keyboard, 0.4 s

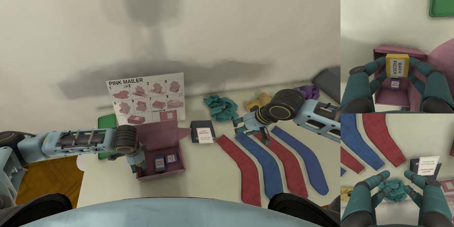R 319 479 255, 0 98 17, -100 0 1, 28, tips 19 -22 131, 19 22 131, -19 22 131, -19 -22 131. L -137 565 148, -1 100 -1, -28 1 96, 42, tips 19 29 131, 19 -29 131, -19 -29 131, -19 29 131. Base. Head 0 54. Camera 1465, 0 81 58, 100 0 0

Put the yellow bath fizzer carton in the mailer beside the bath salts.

L> d12 f1 w4 e2 x15
